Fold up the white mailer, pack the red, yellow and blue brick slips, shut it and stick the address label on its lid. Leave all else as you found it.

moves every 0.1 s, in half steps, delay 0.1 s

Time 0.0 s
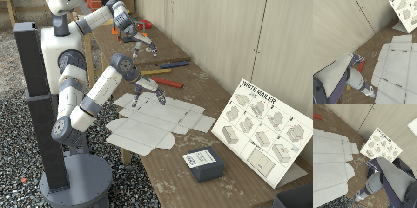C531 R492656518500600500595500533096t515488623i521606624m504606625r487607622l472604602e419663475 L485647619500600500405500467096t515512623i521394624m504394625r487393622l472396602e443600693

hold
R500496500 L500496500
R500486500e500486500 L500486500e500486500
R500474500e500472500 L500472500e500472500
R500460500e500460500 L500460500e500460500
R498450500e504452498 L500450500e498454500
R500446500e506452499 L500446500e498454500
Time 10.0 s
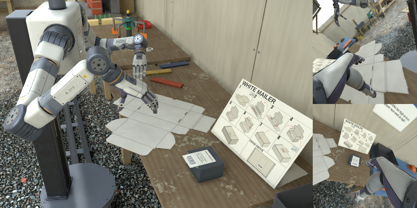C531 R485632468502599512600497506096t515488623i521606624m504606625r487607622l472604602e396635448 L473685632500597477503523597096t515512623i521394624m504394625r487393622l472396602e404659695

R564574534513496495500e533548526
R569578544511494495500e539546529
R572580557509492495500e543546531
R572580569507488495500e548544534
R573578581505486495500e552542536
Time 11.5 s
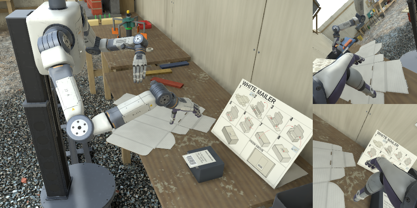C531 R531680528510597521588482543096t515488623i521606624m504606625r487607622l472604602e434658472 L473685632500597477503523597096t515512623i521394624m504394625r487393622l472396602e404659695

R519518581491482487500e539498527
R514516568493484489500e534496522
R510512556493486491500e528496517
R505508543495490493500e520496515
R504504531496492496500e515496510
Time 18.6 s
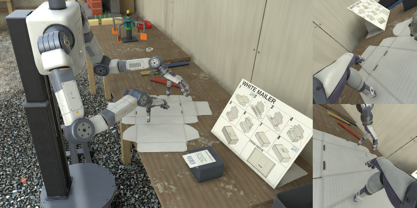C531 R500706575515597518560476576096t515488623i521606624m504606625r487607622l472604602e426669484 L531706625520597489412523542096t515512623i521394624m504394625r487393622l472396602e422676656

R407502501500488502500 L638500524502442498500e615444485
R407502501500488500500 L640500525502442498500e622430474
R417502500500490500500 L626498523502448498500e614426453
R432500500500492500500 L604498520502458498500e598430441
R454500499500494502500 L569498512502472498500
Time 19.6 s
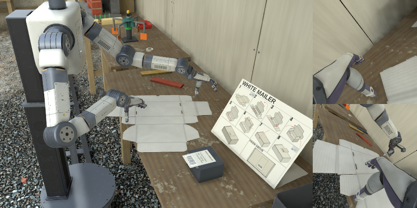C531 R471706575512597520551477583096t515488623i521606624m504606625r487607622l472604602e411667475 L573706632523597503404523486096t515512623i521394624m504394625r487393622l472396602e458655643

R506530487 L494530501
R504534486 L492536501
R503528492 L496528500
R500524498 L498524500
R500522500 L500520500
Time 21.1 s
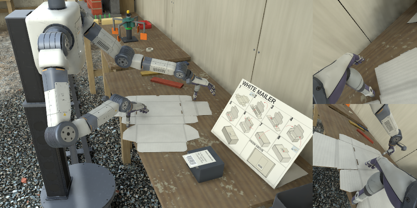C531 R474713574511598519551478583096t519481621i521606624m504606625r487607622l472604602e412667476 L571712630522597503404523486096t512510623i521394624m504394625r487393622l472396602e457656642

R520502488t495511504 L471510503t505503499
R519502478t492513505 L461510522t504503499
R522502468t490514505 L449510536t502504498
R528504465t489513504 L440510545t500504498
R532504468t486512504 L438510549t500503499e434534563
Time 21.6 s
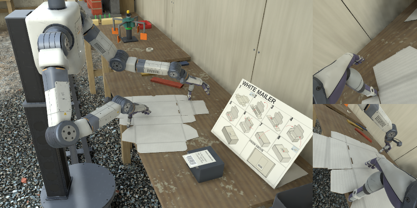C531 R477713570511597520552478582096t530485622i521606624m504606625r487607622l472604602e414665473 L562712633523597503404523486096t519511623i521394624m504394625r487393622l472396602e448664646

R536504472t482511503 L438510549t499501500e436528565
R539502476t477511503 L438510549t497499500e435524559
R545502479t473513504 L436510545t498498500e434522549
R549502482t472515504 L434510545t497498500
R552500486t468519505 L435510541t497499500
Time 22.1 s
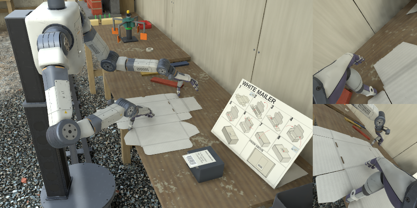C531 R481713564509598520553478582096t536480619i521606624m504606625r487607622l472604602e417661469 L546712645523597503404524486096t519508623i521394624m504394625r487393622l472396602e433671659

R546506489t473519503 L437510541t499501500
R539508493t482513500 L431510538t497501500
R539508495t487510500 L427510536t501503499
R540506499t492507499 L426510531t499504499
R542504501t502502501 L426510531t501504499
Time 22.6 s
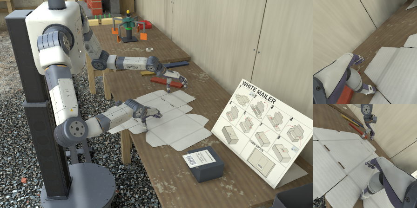C531 R492713562512597519551478583094t498497623i521606624m504606625r487607622l472604602e424659469 L531712654523597503404524486095t518504624i521394624m504394625r487393622l472396602e418673670

R544504505t505501501 L424510527t497504499
R545504507t507499501 L423510525t500504499
R547506512t507500501 L423510519
R551506514t506501501 L423510517t499504499
R552506518t505503501 L422510513t496504499e425486523
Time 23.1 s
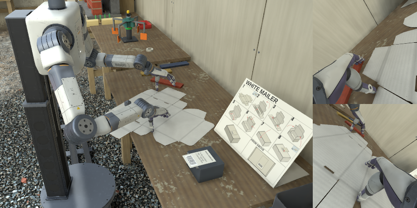C531 R503712563512597519551477583096t507489622i521606624m504606625r487607622l472604602e432659472 L513712660523597503404524486095t519504624i521394624m504394625r487393622l472396602e400672677

R554506521t504505502 L420510509t500505499e423484521
R555506525t504506502 L421508503e422484513
R557506527t503507502 L422508499t501505499e421484505
R561506531 L423508491t497504498e422484497
R564506536t501508502 L423508485t501505498e425486491
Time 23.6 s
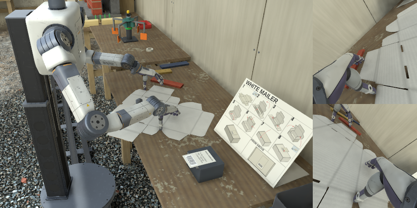C531 R516712568511597519551478583096t515486622i521606624m504606625r487607622l472604602e441659480 L494712661523597503404523486096t517506624i521394624m504394625r487393622l472396602e382669682

R566506538 L428508477e429490484
R568506540t499509502 L435508472t499504499e434492476
R568506538t498507502 L444508463t503503500e445496469
R572506537t498506501 L451506456t501503500
R572508535t498504500 L464506449t503503499
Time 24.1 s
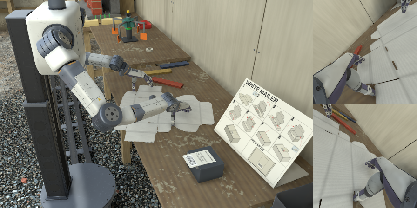C531 R532712577511597519551478583096t517488623i521606624m504606625r487607622l472604602e453659493 L478712655523597504404523486096t514508623i521394624m504394625r487393622l472396602e367666679

R573506531t497504500 L474508445
R567508526 L486508446t505502499
R556508521t497504501 L494506451t505501500
R539508513 L498506466
R519506506t496505501 L500506482t503500500
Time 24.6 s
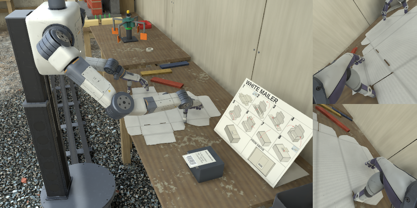C531 R547712583511597519551478583096t517488622i521606624m504606625r487607622l472604602e464655508 L473712643523597504404523486096t514511622i521394624m504394625r487393622l472396602e361669669

hold
Lt505499500
Lt503499501
Lt505499501
Lt503498501
Lt505498500
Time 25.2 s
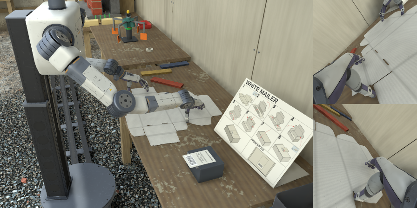C531 R548712583512597519551477583096t515490623i521606624m504606625r487607622l472604602e465654511 L473712642523597503404523486096t514511622i521394624m504394625r487393622l472396602e361669667

hold
Lt505498501
Lt504497501
hold
hold
Lt500497501
Lt503497501
hold
hold
Lt504497501
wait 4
Lt504497501
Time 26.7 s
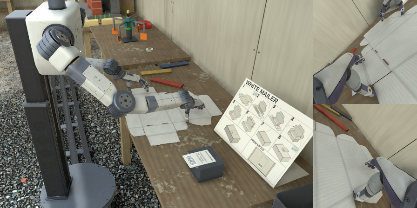C531 R548712583512597519551477583096t515490623i521606624m504606625r487607622l472604602e465654511 L473712642522597503404523486096t513511622i521394624m504394625r487393622l472396602e361669667

hold
Lt503497501
Lt505497501
Lt504497501
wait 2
Lt500497501
hold
Lt505497501
Lt501497501
Lt505497501
Lt504497501
hold
Lt505497501
Lt504497501
Lt500497501
Rt498503501 Lt503497501
Lt505497501
hold
Lt503497501
Lt504497501
Lt500497501
Rt498502500 Lt505497501
Lt504497501
Lt505497501
Lt503497501
Rt498503500 Lt500497501
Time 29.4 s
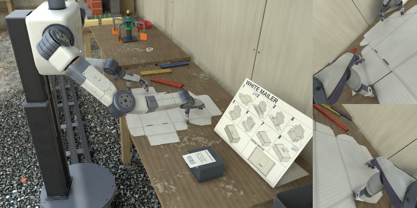C531 R548712583512597519551477583096t515491623i521606624m504606625r487607622l472604602e465654511 L473712642522597503404523486096t514511622i521394624m504394625r487393622l472396602e361669667

Lt503497501
Rt498503501 Lt503497501
R502508502
Lt500497500
Lt504497501
Lt505497501
Rt498502500 Lt503497501
Lt505497501
Lt500497501
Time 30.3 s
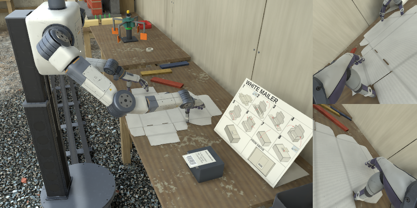C531 R549712583512597519551477583096t515491623i521606624m504606625r487607622l472604602e465654511 L473712642522597503404523486096t514511622i521394624m504394625r487393622l472396602e361670667

Lt505497501
Lt504497501
Rt498502500 Lt505497501
Lt503497501
Lt505497501
Rt498503501 Lt504497501
hold
Lt502497501
Lt500497501
Rt498502500 Lt504497501
Lt503497501
Lt505497501
hold
Lt504497501
hold
Lt505497501
Lt500497500
Lt504497501
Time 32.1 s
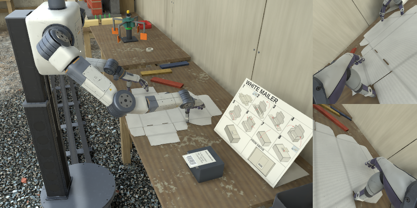C531 R549712583512597519551477583096t515490623i521606624m504606625r487607622l472604602e465654511 L473712642522597503404523486096t514511622i521394624m504394625r487393622l472396602e361669667

hold
Lt503497501
Lt504497501
Lt500497501
Lt505497501
hold
Lt503497501
Lt505497501
Lt504497501
Lt505497501
Lt504497501
Lt505497501
Lt504497501
R502502498 L500500500t500497501
R505484495t499502500 L496482502t505497501
R509468491 L494468503t502498500
R505462495t500499500 L496462504t501502500
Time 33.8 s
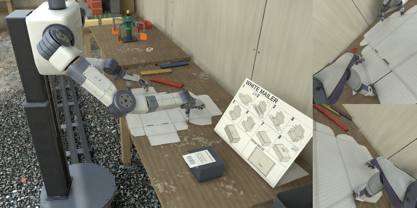C531 R549712583512597519551477583096t515491623i521606624m504606625r487607622l472604602e465654510 L473712642522597503404522486096t515510623i521394624m504394625r487393622l472396602e361669668

R500472498t500496500 L496472502t499504500
R500484502t501496500 Lt499503500
L500496500t502502500
Lt499501500
hold
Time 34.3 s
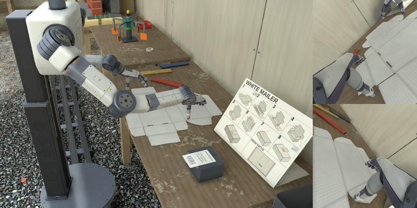C531 R550706582512597520551477583096t515488623i521606624m504606625r487607622l472604602e466652508 L472706643523597503404523486096t517512623i521394624m504394625r487393622l472396602e360668669

R498500500
Li499500500m500504500
Li498500500m500524497r500516501l500505502
Li496500500m501550480r500544492l502529507
Li495500499m502554456r502561465l506557491
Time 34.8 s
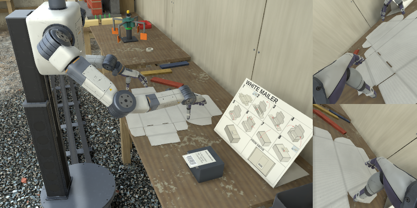C531 R550705582512597520551476583096t515488623i521606624m504606625r487607622l472604602e466652508 L472706643523597503404523486096t515513623i520394624m504402625r488397622l472397603e360668669

Lm502533457r503546448l507557463
Lm501511475l504531455
Lm500502493l501507469
Lm500501495l500500490
Lr500499496l501500495
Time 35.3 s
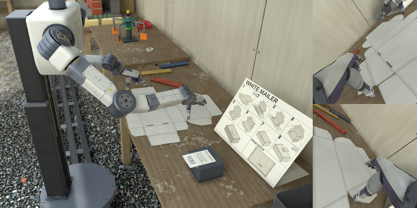C531 R550706582512597520551476583096t515488623i521606624m504606625r487607622l472604602e466652508 L472706643523597503404523486072t515513623i515394623m506456578r490460571l478461564e360668669

Lr500499496
Lr500500498l500500498
Lr500500499l500499500
hold
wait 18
R478502497498504502500 L495500495502514502500t500496501i500506502
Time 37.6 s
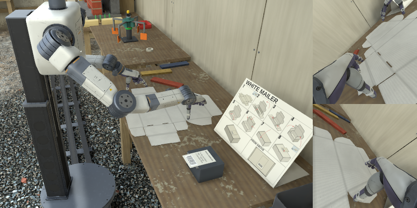C531 R550706582512597520551476583096t515488623i521606624m504606625r487607622l472604602e466652508 L472706643523597503404523486072t515513623i515394623m506457574r490460566l479460560e360668669

R452504496496510504500 L487500492504530504500t500488501i500519497
R420506495493516505500 L479502489505550507500t500488501i500518496e527442616
R402506496493518507500 L476504485505564509500t500488499i500514489
R392506497493520507500 L476506485505570511500t500489493i501511486
R392506497493520509500 L478510485505570511500t500487486i500504493
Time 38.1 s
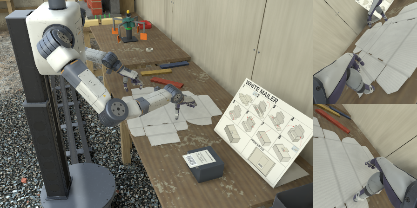C531 R533707581510598514560482578096t515488623i521606624m504606625r487607622l472604602e458657498 L468706640519598500404519522045t516497624i515417616m506457574r490460566l479460560e365659688

R394506497493522509500 L481510488507570511500t500489484i500503494
R394506497491522509500 L481510488507572511500t499496491
R392506497491522509500 L479510489507572513500t499500499i500500499
R392506495491520507500 L477512489505570511500t500496500i501504499m500500499r500500499l500500499
R392508495493520507500 L475516487505570511500t501499499i500499500m501500500r499500500
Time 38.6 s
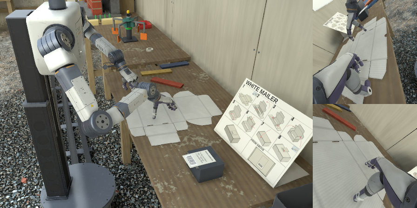C531 R509708580506600507573491568096t515488623i521606624m504606625r487607622l472604602e442666492 L463709637509600498428508569031t515486609i516422608m506457574r490460566l479460560e388637712

R394508495493520509500 L474520483505570511500t501495498i501504499m500500499r500500499
R410506497493516507500 L478520483505560509500t501500498i500499500m500500501r500500501l500501500
R432504498493512505500e466512502 L482516486503546506500
R462502499496506504500 L489510493502526504500
hold
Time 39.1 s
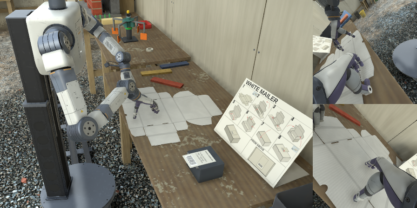C531 R485709579501600500583499555096t515488623i521606624m504606625r487607622l472604602e428672491 L456713633501600500474500597028t516483607i516423608m506457574r490460567l479461559e402634714

R498502500500500502500
Lr500500499
hold
Li504505503
hold
Li504510497
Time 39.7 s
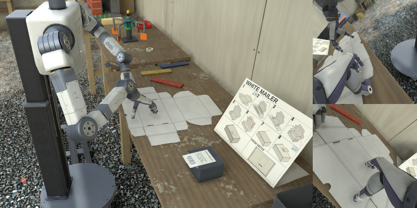C531 R484709579500600500583500555096t515488623i521606624m504606625r487607622l472604602e427672491 L456714633500600500476500597028t517483607i517424609m506456575r490460566l478461559e403634713

Li503510496
Li502510496
Li501509495
Li500509494
Li499508494
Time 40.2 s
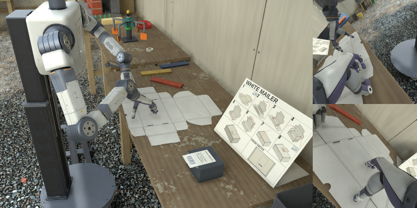C531 R484710579500600500583500555096t515488623i521606624m504606625r487607622l472604602e427672491 L456714633500600500476500597020t517483607i523439605m506456575r490460566l478461559e403634713

Li499508494
Li499507493
Li499507493
Li499506493
Li499506493
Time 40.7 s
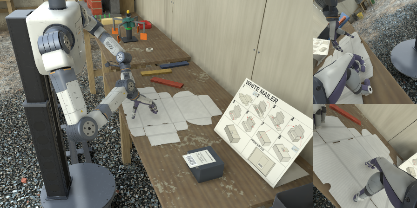C531 R484710579500600500583500555096t515488623i521606624m504606625r487607622l472604602e427672491 L456714633500600500476500597014t517483607i521452594m506456575r490460566l478461559e403634713

R500502500 L500504500i500505492
R500514500 L500526504i500504492
R500528500 L497548508i500504492
R502536502 L499542506i500503492
R502534500 L500518498i499503493
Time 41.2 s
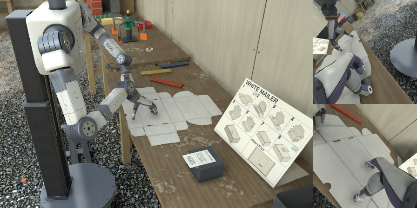C531 R484712579500600500583500555096t515488623i521606624m504606625r487607622l472604602e426672491 L456718634500600500476500597010t517483607i521460581m506456575r490460566l478461559e402636712

R502522500 L503510490i499503494
R500520498 L506508481i499503496
L509508475i500502498
Rm501502501 L509508475
L506508481
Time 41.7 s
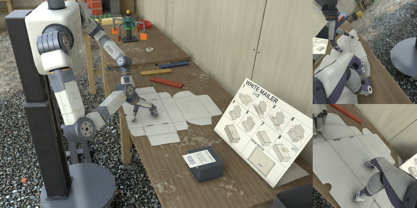C531 R484715580502600502583497555096t515487623i521606624m504605624r487607622l472604602e425673491 L457719632501600501476500597007t516483606i520465572m506456575r490460566l478461559e403639711

Rt500502501 L503506488
Rm501503502 L503498488
R500518496497498506500m501504502 L504488486
R500518496 L504474484
L506464485t499498499
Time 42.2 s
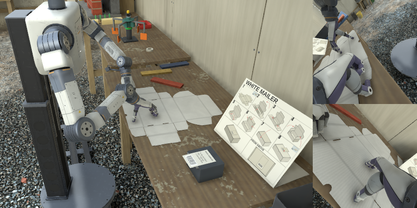C531 R484714580503600502583497555096t514487623i521606624m503606625r487607622l472604602e425673491 L457719630500600501476499597010t517485608i520465572m506456575r490460566l478461559e404640710

Rm502502501 L508458481
Rt503502500m502502500 L509454477
L512450465
Rt504502501 L516452454
Rt504502501 L519460440
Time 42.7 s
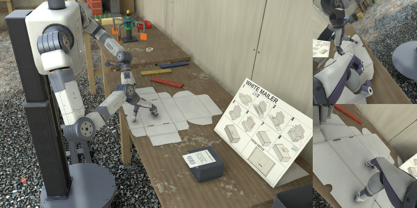C531 R484715579503600501583497555096t513487622i521606624m503608625r487607622l472604602e425673491 L457709626500600500476500597011t517487608i520465572m506456575r490460566l478461559e405638711

Rm502500501 L523472428
Rt505502501 L523492422
L523514424
Rt505503501m502499501 L520536434
L517550444
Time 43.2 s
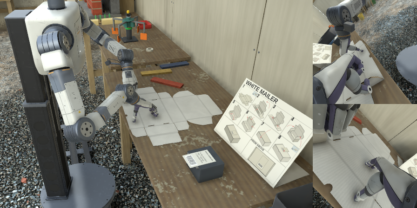C531 R484715579503600501583497556096t514488623i521606624m504608625r487607622l472604602e425673491 L462701609501600500476500597006t516481606i520465572m506456575r490460566l478461559e414649702

Rt505503500m501498501 L513558457
L512552463
Rt504504501 L509548475
Rt504504501 L506542483
Rm502498501 L503528492
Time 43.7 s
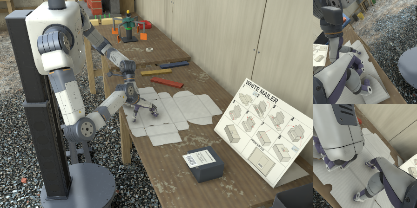C531 R484715579503600501583497556096t516488622i521606624m504608625r487607622l472604602e425673491 L464713599500600500476500597008t516483607i520465572m506456575r490460566l478461559e418659691

Rt503504501m501497501 L502512498
hold
hold
Rm502496502
hold
Rt502504501
Rm502496502
Rm502495502
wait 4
Rt501504501m502494502
hold
hold
hold
Rm502494502
hold
Rm502493502
hold
Rt500504501
hold
hold
Rt500504500m502493501
